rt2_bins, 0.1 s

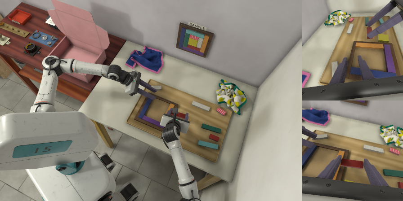R 596 -66 77, 65 34 -68, 47 -88 1, 76. L 578 112 74, 48 -60 -64, -78 -63 1, 36. Base. Camera 162 -316 1131, 32 34 -89, 74 -68 0

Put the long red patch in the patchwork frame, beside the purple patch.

0 114 140 126 128 128 125 115 138 139 125 127 128 135 183 128 128 128
